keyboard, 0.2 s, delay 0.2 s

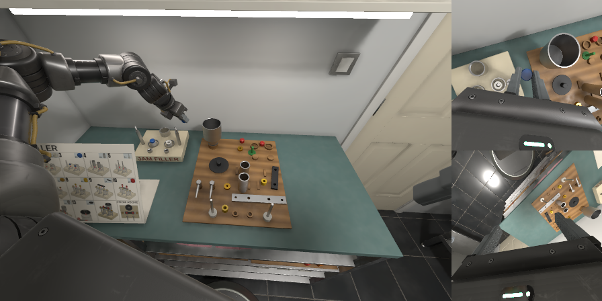R 249 160 55, -11 98 16, -83 -18 53, 110. L -185 448 622, 27 87 42, 84 0 -54, 23. Base. Head 21 46. Camera 648, 0 72 69, 100 0 0

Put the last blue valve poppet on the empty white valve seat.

L> a27 f6 s1 e8 x8
